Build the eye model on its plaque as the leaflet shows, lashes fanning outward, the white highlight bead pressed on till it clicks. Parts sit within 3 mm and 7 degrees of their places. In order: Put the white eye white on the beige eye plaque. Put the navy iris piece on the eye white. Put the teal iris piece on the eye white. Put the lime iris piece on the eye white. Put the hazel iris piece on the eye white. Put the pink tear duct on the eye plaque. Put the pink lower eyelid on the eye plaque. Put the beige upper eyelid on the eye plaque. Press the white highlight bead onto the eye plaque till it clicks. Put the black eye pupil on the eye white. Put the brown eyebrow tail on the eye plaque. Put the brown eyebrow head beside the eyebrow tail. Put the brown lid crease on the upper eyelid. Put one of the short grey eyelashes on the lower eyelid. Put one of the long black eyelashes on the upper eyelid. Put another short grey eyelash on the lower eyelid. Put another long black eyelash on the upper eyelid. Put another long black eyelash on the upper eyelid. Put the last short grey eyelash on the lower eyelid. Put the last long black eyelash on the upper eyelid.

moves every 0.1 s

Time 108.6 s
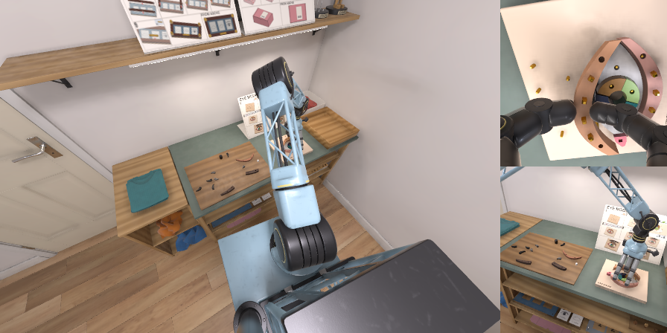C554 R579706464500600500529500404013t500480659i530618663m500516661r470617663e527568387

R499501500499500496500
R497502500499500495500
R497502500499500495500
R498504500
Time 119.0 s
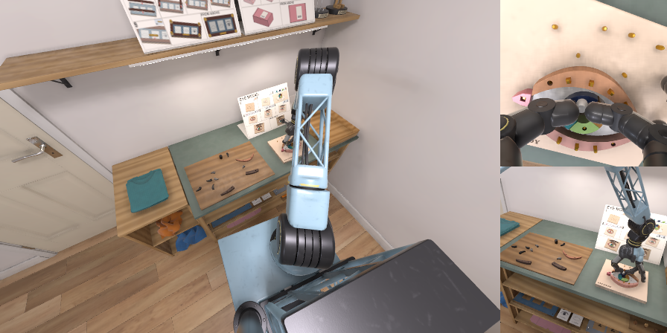C554 R578709457499600499574501568005t500483658i530594676m500512660r470596676e557556381

hold
hold
R500500500
hold
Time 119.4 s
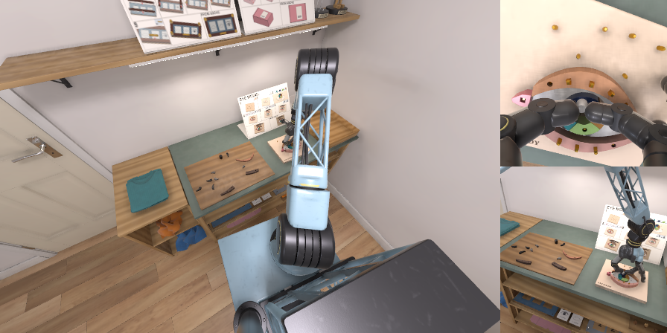C554 R578710457499600499574501568005t500483658i530594676m500512660r470596676e557556381

Rt500508496i500503499m500487492r500501499
R500501500t500514492i500505498m500478485r500504498
R500503500t500519488m500471478r500503498
R500505500i500501500r500500499
R500508500t500520487i500498501m500470477r500497501
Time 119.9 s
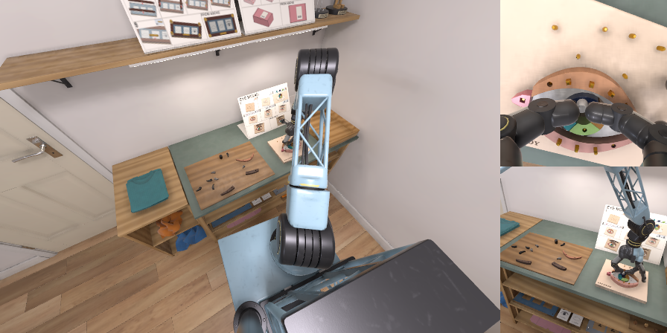C554 R578710457499600499574501568005t500483658i530598674m500512660r470598675e557556382

R500511500
R500513500i500497501r500498501
R500514500
R500515500
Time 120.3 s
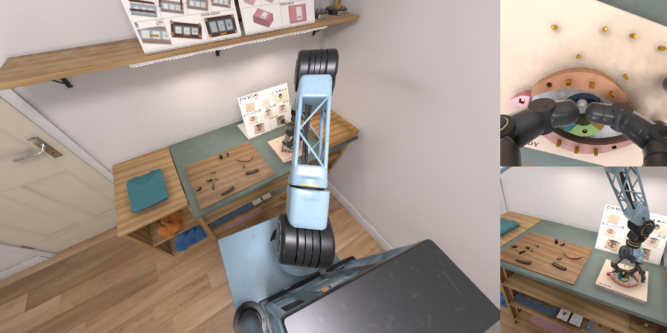C553 R578711457499600500574501568006t500483657i530595676m500512659r470595676e557557383

R500515500
Rm500470480
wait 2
R499512500
R499509500
R499506500
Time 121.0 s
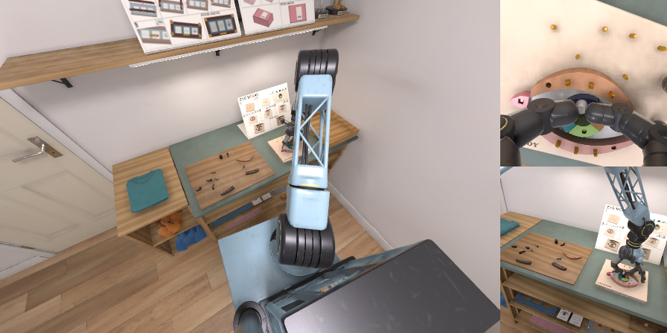C554 R578711457499600500574501568006t500482657i530595676m500512659r470595676e557557382

R499503500
R499501500
R500500500
R500499500
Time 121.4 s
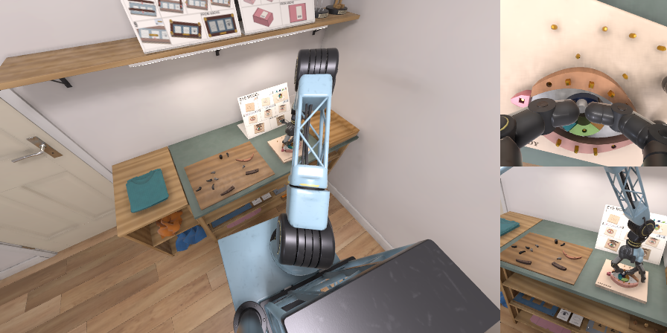C554 R578710457499600499574501568005t500483658i530595676m500511660r470595676e557557382

Rm500470478
hold
hold
R499499500
R499498500
hold
hold
R500500500m500469476
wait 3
Rt500513492m500480487
Rt500502499m500496498
Rt500499500m500501500
hold
Rt500499500
Rt500498500m500502500
Rt500495500m500504500
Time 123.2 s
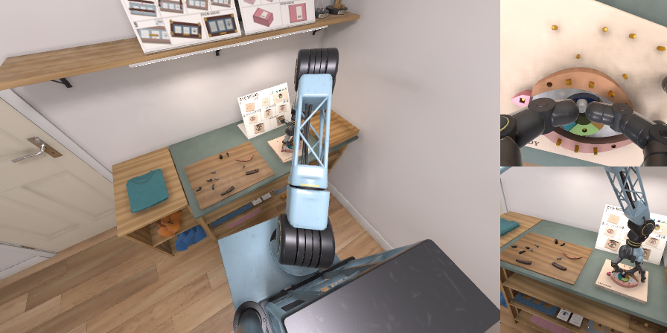C554 R578710457499600499574501568007t500482659i530595676m500513661r470595676e557556382

Rt500493500i500513493m500508500r500513493
Rt500492499i500520489m500510499r500520489
Rt500495499r500518490
Ri500514490r500514490
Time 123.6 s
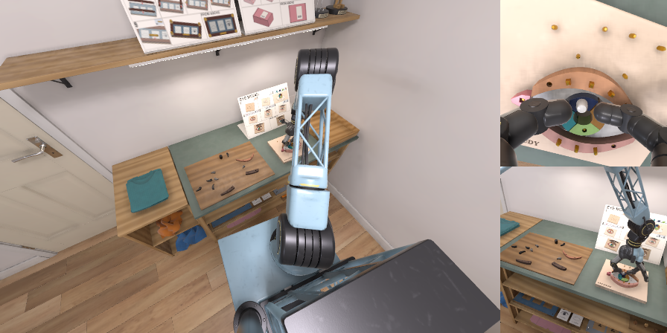C554 R578710457499600499574501568024t500475658i530612667m500522660r470613667e557556382

Ri500512491m500501500r500511491
hold
Ri500505496r500505496
R500498500i500502498r500503498
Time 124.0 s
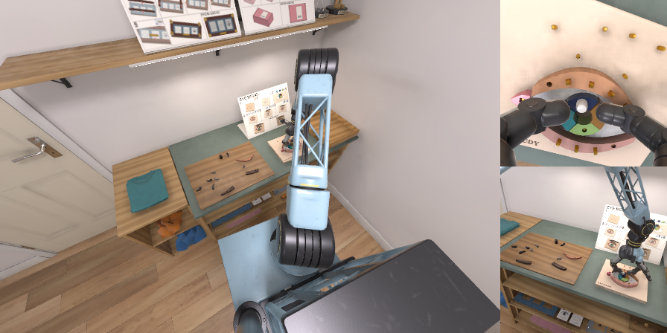C554 R578710457499600499574501568026t500474658i530624658m500523660r470623658e557556382

R499494500i500501499
R496491499
R490490497500499500500
R481491495500497500500
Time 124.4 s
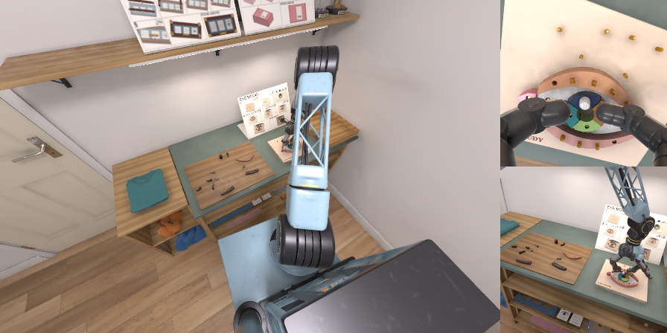C554 R577707456499600499573501568026t500474658i530625657m500523660r470625657e555554380

R468494492500496500500
R455498490500494500500
R444501487500493500500
R439500487500492499500
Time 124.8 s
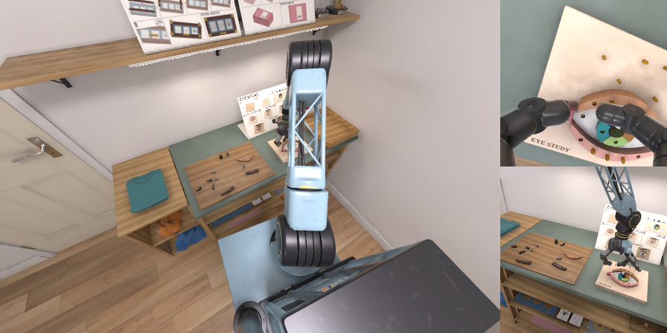C554 R560706452499600500568501573026t500474658i530625657m500523660r470625657e547550378

R437499485500491499500
R436500485500491500500
R437500486500492500500
R438500486499492500500
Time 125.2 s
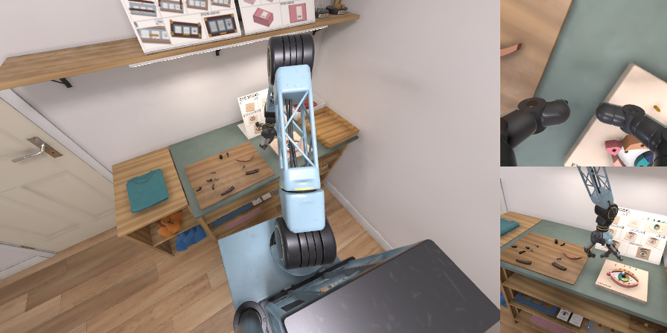C554 R538706447500600500560500580026t500474658i530625657m500523660r470625657e533546375

R437500485499491500500
R437500485500491500500
R437499486500492501500
R437500485500492501500
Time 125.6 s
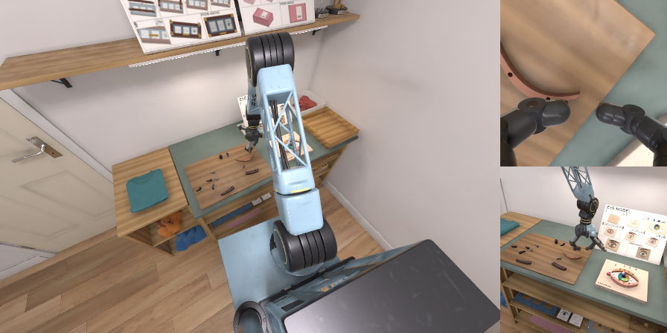C554 R510706441500600500549500587026t500474658i530625657m500523660r470625657e519545371

R438500485500492500500
R437500485500491500500
R436500486500491500500
R439500486500492500500
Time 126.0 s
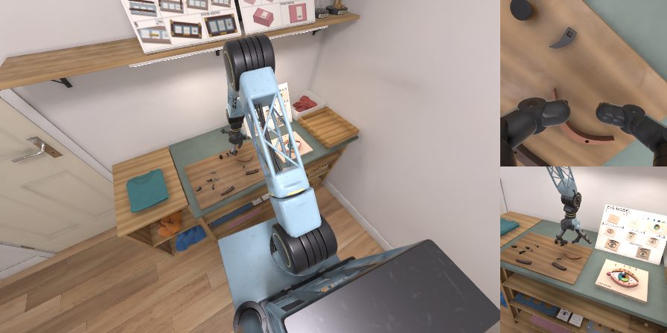C554 R484706435500600500538500592026t500474658i530625657m500523660r470625657e505546367

R442500487500492500500
R448500487500493500500
R458500490500494501500
R471500493500496501500
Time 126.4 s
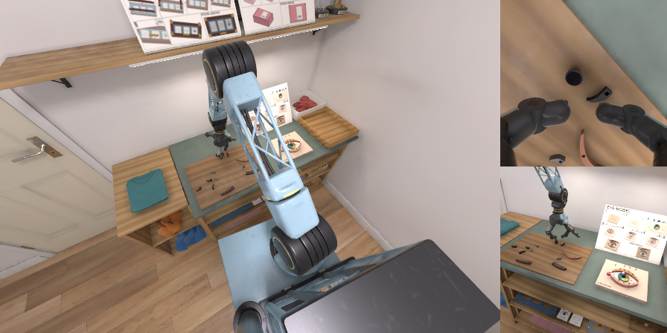C554 R463706430501600500529500596026t500474658i530625657m500523660r470625657e494548363

R484501497
R493502499
hold
hold
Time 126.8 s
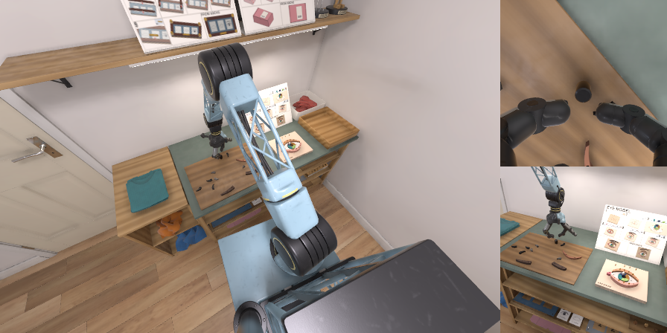C554 R459706429500600500527500596026t500474658i530625657m500523660r470625657e492549362

hold
R500501500
R500503500
R500508499
R500512499
